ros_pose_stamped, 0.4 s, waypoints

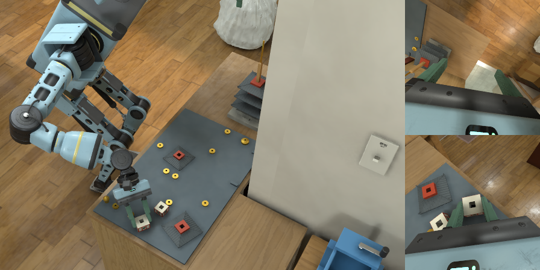R 462 -670 795, 48 -55 -68, -75 -66 1, 39. L 567 162 1130, 0 0 -100, 0 100 0, 110. Base. Camera 854 -1401 2143, -17 64 -75, 96 29 2
right_pose: {position: {x: 0.4623, y: -0.6701, z: 0.7953}, orientation: {x: 0.836, y: -0.374, z: 0.365, w: 0.167}}
right_gripper: {position: 0.0394}
left_pose: {position: {x: 0.5667, y: 0.1620, z: 1.1299}, orientation: {x: -0.001, y: -1.000, z: 0.000, w: 0.000}}
left_gripper: {position: 0.1100}
base: {forward: 0.0000, left: 0.0000, turn_left: 0.000}

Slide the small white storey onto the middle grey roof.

right_pose: {position: {x: 0.4998, y: -0.5484, z: 0.8872}, orientation: {x: 0.854, y: -0.332, z: 0.373, w: 0.148}}
right_gripper: {position: 0.0303}
left_pose: {position: {x: 0.5665, y: 0.1621, z: 1.1301}, orientation: {x: -0.001, y: -1.000, z: 0.000, w: 0.000}}
